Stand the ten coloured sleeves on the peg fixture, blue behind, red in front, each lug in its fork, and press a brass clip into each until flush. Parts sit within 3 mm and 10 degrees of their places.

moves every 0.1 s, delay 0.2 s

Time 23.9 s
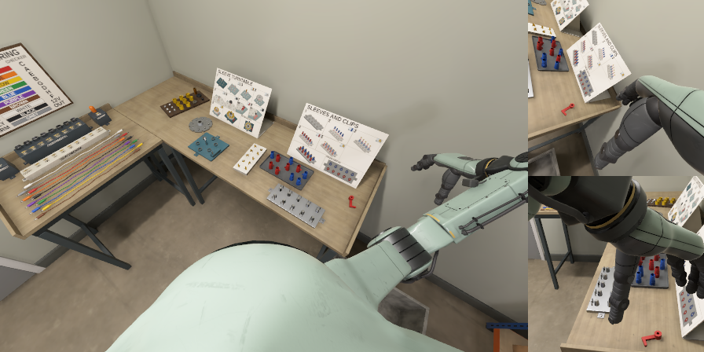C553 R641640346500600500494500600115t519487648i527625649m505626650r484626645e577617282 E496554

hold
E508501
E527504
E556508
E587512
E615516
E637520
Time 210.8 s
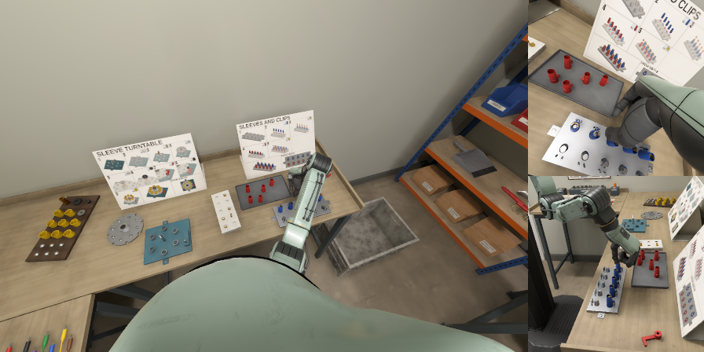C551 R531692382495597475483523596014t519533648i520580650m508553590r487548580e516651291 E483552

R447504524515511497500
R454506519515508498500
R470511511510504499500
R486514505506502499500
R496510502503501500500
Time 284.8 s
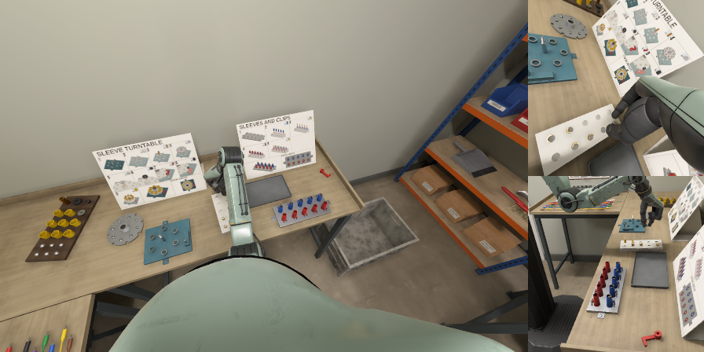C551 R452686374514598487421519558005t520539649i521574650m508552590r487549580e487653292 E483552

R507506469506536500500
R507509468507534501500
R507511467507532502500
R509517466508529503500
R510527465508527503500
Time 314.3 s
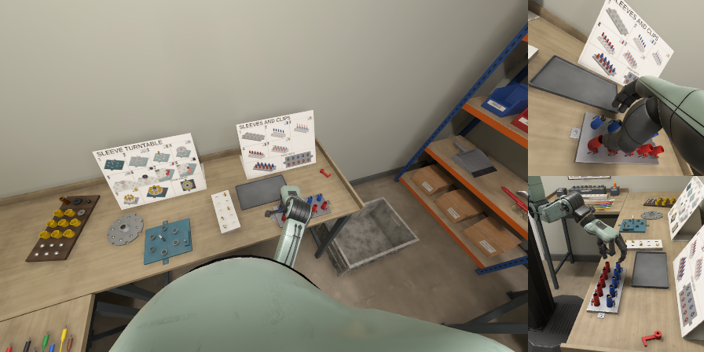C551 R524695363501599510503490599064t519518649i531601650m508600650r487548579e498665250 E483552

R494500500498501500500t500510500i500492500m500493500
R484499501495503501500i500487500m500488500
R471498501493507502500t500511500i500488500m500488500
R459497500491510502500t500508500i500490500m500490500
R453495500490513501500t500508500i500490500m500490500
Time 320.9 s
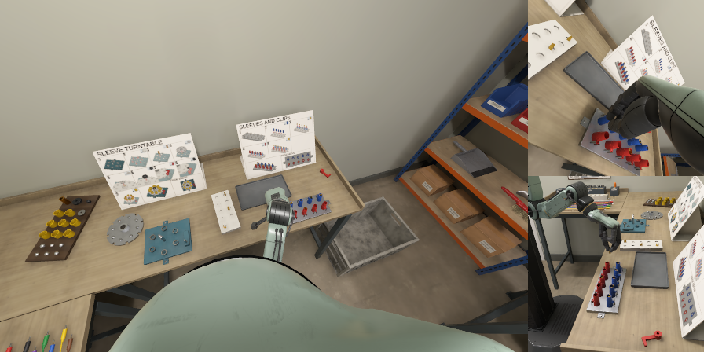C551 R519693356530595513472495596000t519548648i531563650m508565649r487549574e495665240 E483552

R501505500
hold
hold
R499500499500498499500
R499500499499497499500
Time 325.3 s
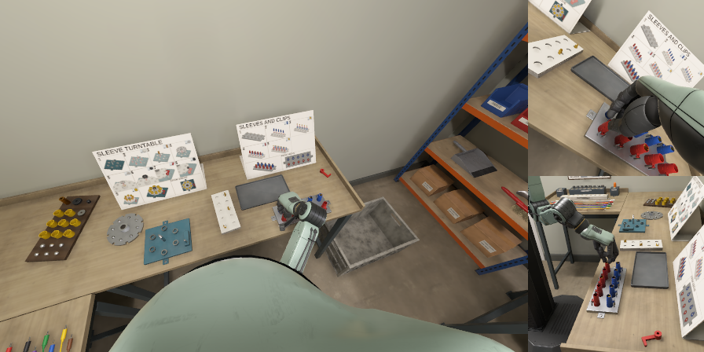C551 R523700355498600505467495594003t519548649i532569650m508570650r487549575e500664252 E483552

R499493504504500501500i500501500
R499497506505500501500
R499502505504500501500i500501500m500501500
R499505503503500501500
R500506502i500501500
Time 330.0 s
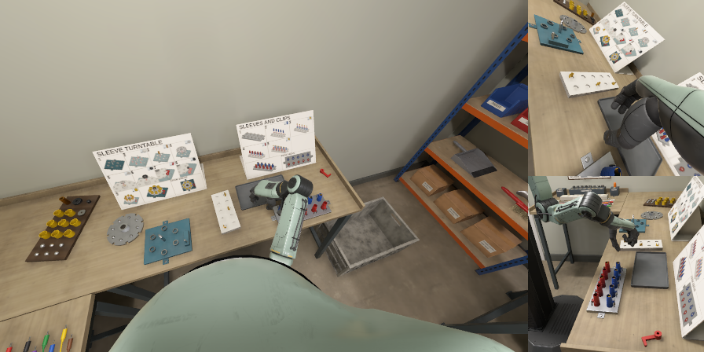C551 R497695366493600504413492549045t519528649i531592650m508593650r487548579e505660273 E483552

R449497514501463499500t500504500i500489500m500489500
R450500511501463499500t500504500i500494500m500494500
R452505508501463499500i500495500m500494500
R461512501501467498500t500503499i500497499m500498499r500500499
R472519496500473496500i500499500m500498500r500500501
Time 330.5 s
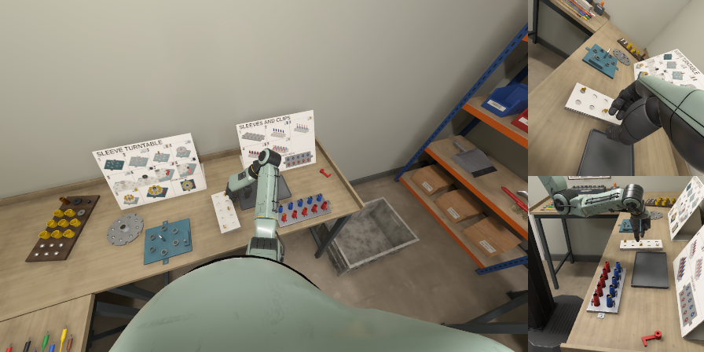C551 R470694373495600501402496482021t519536649i531575650m508576650r487548579e499649298 E483552

R485520495500483497500
R494516497500493499500r500500501
R499510498
R501503499500500500500
hold
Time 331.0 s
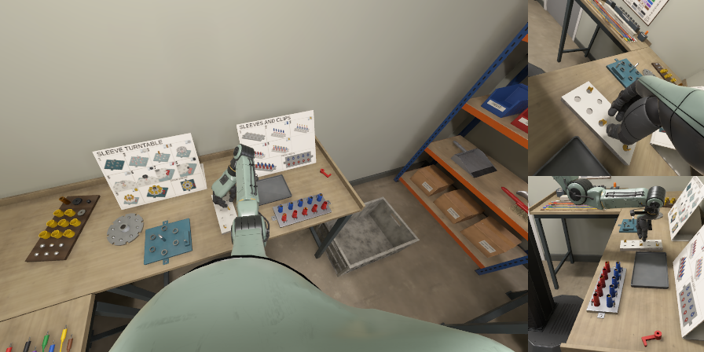C551 R457703372500600500418500443015t520539648i531574650m508574650r487548580e489641309 E483552

R500500500
hold
R500506496
R501512491500501500500
R501514492
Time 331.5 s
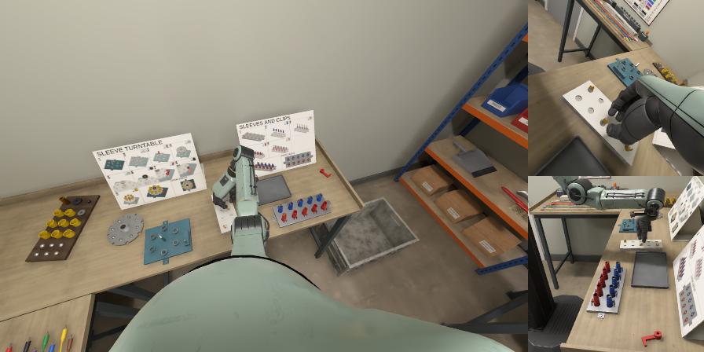C551 R457704372500600500418500443015t520539648i531574650m508574650r487548580e489641309 E483552

R500513497
R499509500
hold
R500500501
hold
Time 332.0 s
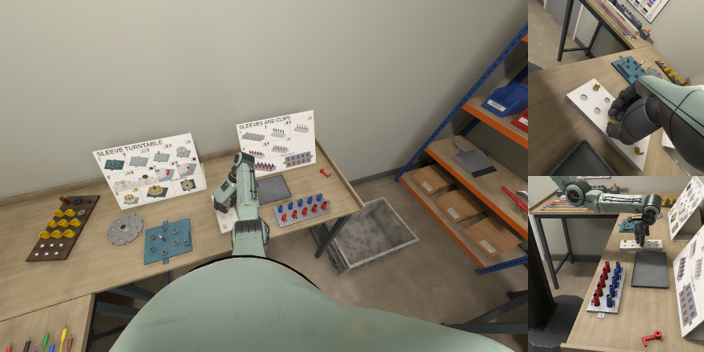C551 R457710369500600499417500444015t520539648i531574650m508574650r487548580e489643307 E483552

Ri500497500m500498500
Rt500503501i500494500m500495500
Ri500494500m500494500
Rt500504500i500493499m500494499
Rt500506500i500493500m500494500
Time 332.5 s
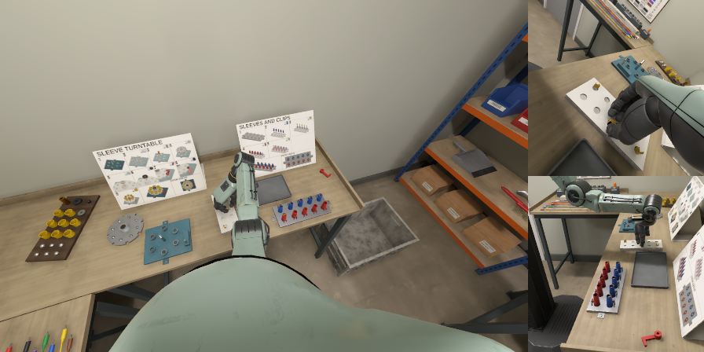C551 R457710370500600500417500444013t520540648i531571650m508572650r487548580e489643307 E483552

Ri500494500m500495500
Rt500505500m500496500
Rt500502499m500499499
Rt500505498i499497499m499498499r500500498
Rt500504498r500500496
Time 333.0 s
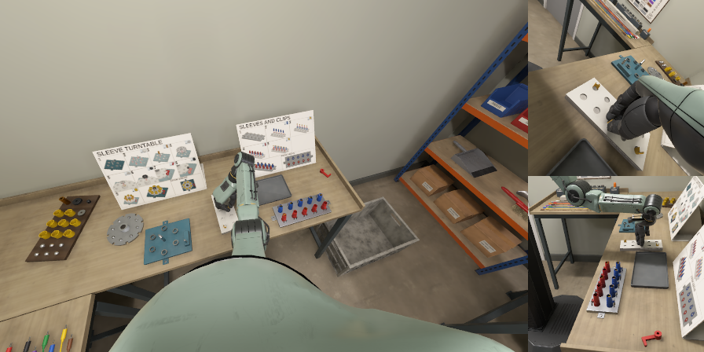C551 R457710370500600500417500444000t520546649i531563651m509564650r487548580e489643307 E483552

Rt500505499i499496499
R500499500r500500496
R500492500
R501482501500501500500
R507470507500507502500r500501499
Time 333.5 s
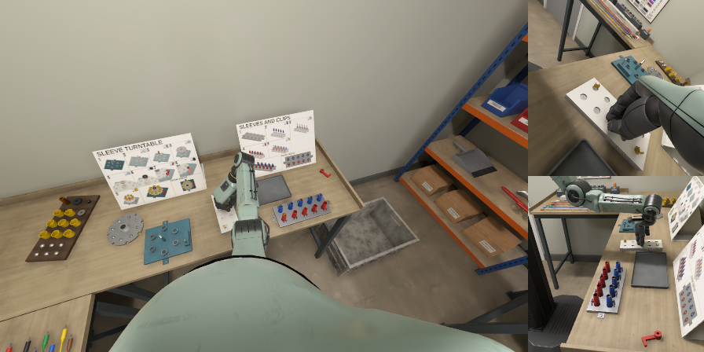C551 R457710370500600500417500444000t519547649i531562651m508563650r487549576e489643307 E483552

R515462514501516505500
R531462518501525506500
R547468517501532504500
R558478513500534502500
R563487507500532500500
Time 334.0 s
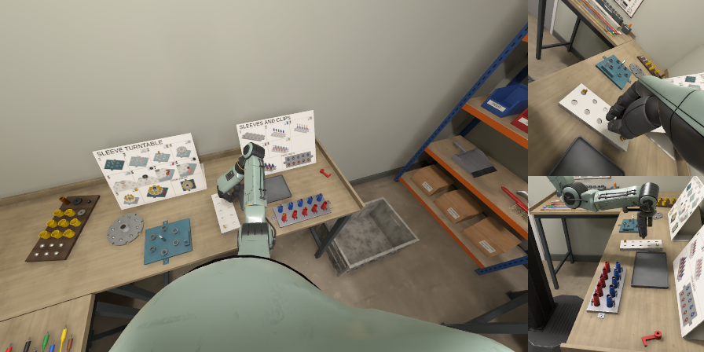C551 R465694375495600502407496464000t519547649i531562651m508563650r487549574e496645304 E483552

R565494503500531498500
R566498500500531497500
R566501499500530497500
R566503497501529497500
R566505495503529496500
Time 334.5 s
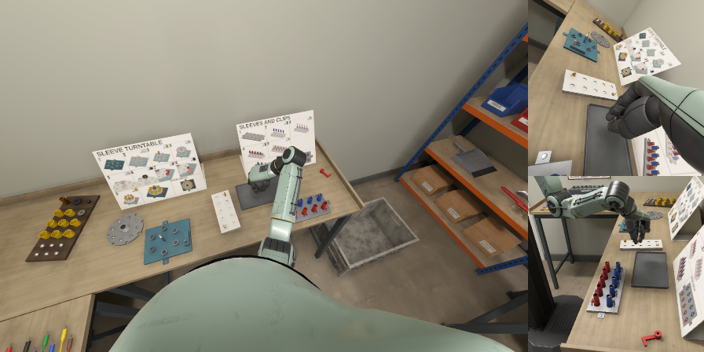C551 R498687379497600505403496524000t519547649i531562651m508563650r487549574e509651293 E483552

R566506494504528495500
R565506492504527494500
R564506492505527493500
R564507491507526491500
R563508490508525490500
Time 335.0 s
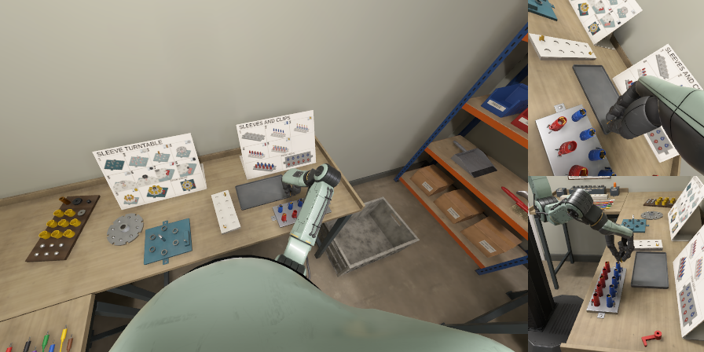C551 R534689376507599509429498570000t519547649i531562651m508563650r487549574e516656281 E483552

R557509490508522489500
R549511490508517489500
R532514493505511492500
R516515497503506495500
R506511499
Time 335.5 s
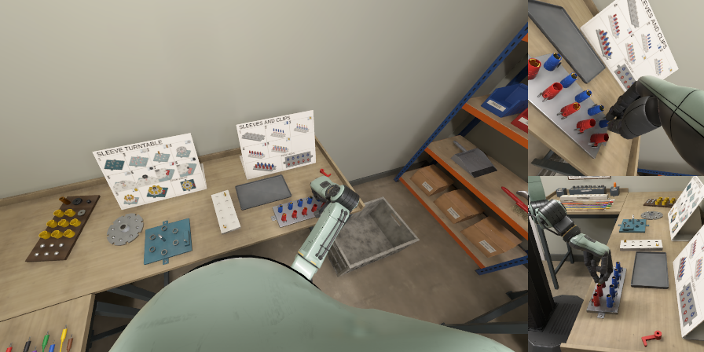C551 R567693371528595516464495593000t519547649i531562651m508563650r487549574e516660270 E483552

R502505499500501498500
hold
hold
R499499501500499500500
R498500502499498500500
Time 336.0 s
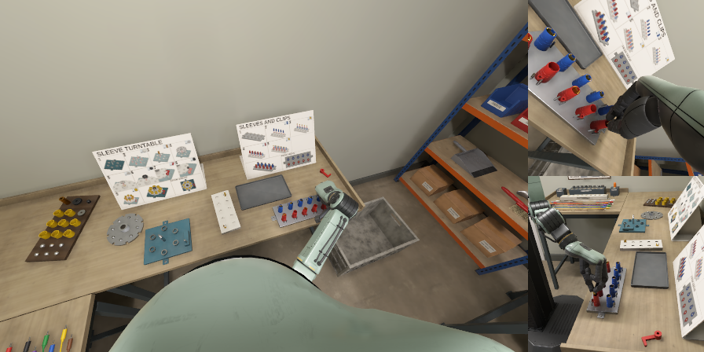C551 R572698370533593516469495595000t519547649i531562651m508563650r487549574e515660267 E483552

R499502501499498499500t501503499
R500504500
R500504500
R499504500r500500501
R498502500
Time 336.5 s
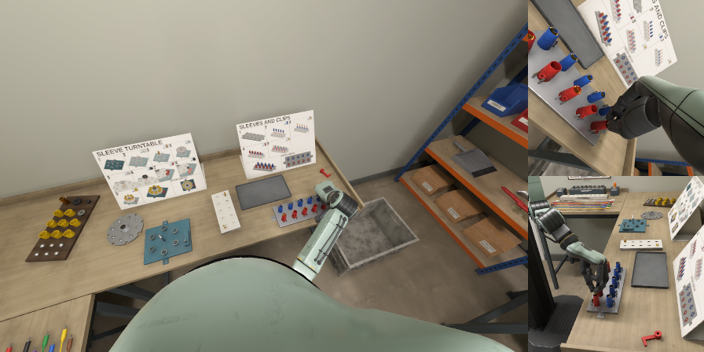C551 R571698371534593516466496594000t519547649i531561651m508563650r487549574e515660268 E483552

R497501501500500502500
R500499502498500508500t501503499
R504499502496500514500
R507499502495500517500
R507500502494500517500
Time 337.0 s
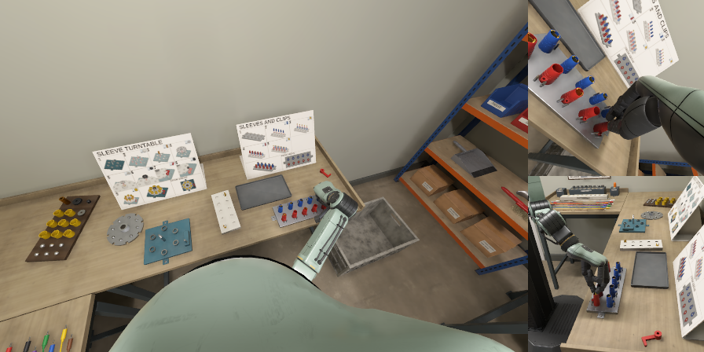C551 R571699371529595515467495594000t519546649i531561651m508563650r487549575e516660269 E483552

R506500502495500514500
R504501501497500510500
R503501500498500507500
R502500500499500505500
R502500500
